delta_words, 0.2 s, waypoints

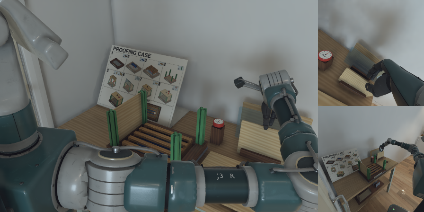R 354 505 774, 2 100 3, 55 -4 84, 14, tips 15 32 124, 24 61 125, 6 62 126, -10 40 66, -21 39 60. Base. Camera 662, -1 49 87, 100 1 0

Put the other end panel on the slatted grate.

R down 22 tipaway 0 close 1t500501500m500500500r500500499l500500500 B500500500
